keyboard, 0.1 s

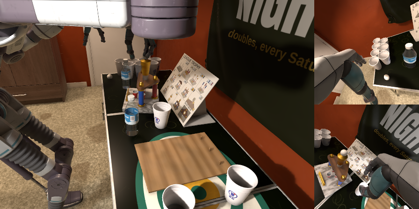R -67 260 858, 1 100 1, 86 -1 51, 47, tips 21 24 153, 33 91 155, 9 92 154. L -417 340 1364, 1 100 2, -69 3 -72, 119, tips 21 14 152, 30 -130 154, 6 -130 154. Base. Camera 624, 2 52 86, 100 -5 0

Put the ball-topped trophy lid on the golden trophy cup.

esc
